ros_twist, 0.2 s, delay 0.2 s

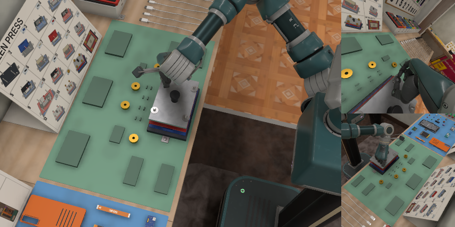R 524 -153 90, 0 0 -100, 41 -91 0, 8, tips 18 30 107, 18 63 109, 6 44 67, -10 41 60, -21 40 54. Base. Camera 351 498 1051, 11 -48 -87, -97 -26 2

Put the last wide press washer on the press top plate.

twist: {linear: {x: -0.003, y: -0.001, z: -0.001}, angular: {x: 0.00, y: 0.00, z: 0.00}}
gripper: {position: 0.000}
thumb: {thumb_x: -0.006, thumb_y: -0.005, thumb_z: 0.004}
index: {index_x: 0.000, index_y: 0.000, index_z: 0.000}
middle: {middle_x: 0.000, middle_y: 0.000, middle_z: 0.000}
ring: {ring_x: 0.000, ring_y: 0.000, ring_z: 0.000}
little: {little_x: 0.000, little_y: 0.000, little_z: 0.000}
cmd_vel: {linear: {x: 0.000, y: 0.000}, angular: {z: 0.00}}
